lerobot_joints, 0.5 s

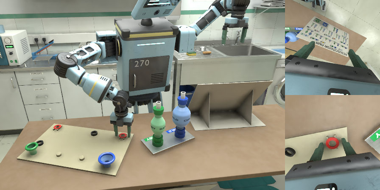R joints 102 49 -123 112 77 -60 96, 386 -253 26, 0 0 -100, 48 88 0, 58. L joints 8 129 22 105 133 -95 25, 340 391 460, 0 0 -100, 0 100 0, 110. Torso joints 503. Base. Camera 1298 -424 700, -86 27 -43, 30 95 -1
{"right_j1.pos": 101.8, "right_j2.pos": 48.5, "right_j3.pos": -122.6, "right_j4.pos": 112.3, "right_j5.pos": 77.1, "right_j6.pos": -60.4, "right_j7.pos": 95.5, "right_grip.pos": 53, "left_j1.pos": 8.3, "left_j2.pos": 129.4, "left_j3.pos": 22.3, "left_j4.pos": 104.6, "left_j5.pos": 132.7, "left_j6.pos": -94.7, "left_j7.pos": 25.4, "left_grip.pos": 100, "t1.pos": 503.1, "forward.pos": 0.0, "left.pos": 0.0, "turn_left.pos": 0.0}

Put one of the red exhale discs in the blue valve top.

{"right_j1.pos": 101.8, "right_j2.pos": 48.5, "right_j3.pos": -122.6, "right_j4.pos": 112.3, "right_j5.pos": 77.1, "right_j6.pos": -60.4, "right_j7.pos": 95.5, "right_grip.pos": 34, "left_j1.pos": 8.3, "left_j2.pos": 129.4, "left_j3.pos": 22.3, "left_j4.pos": 104.6, "left_j5.pos": 132.7, "left_j6.pos": -94.7, "left_j7.pos": 25.4, "left_grip.pos": 100, "t1.pos": 503.1, "forward.pos": -0.1, "left.pos": -0.1, "turn_left.pos": 0.0}
